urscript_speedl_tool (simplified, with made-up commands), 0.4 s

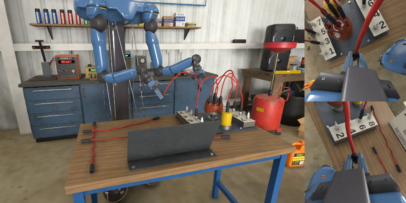R 59 341 1198, 58 77 -26, -6 -27 -96, 18. L 352 309 1365, 5 87 -50, -91 25 33, 17. Base. Camera 515, 0 30 96, 100 0 0

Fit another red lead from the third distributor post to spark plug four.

right: speedl(in_tool([0.200, -0.015, 0.146, -0.26, 0.46, 0.72]), a=5)
right: rq_move(255)
left: speedl(in_tool([0.099, -0.238, 0.008, 0.01, 0.50, -0.60]), a=5)
left: rq_move(255)
set_base([0.000, 0.000, 0.000])
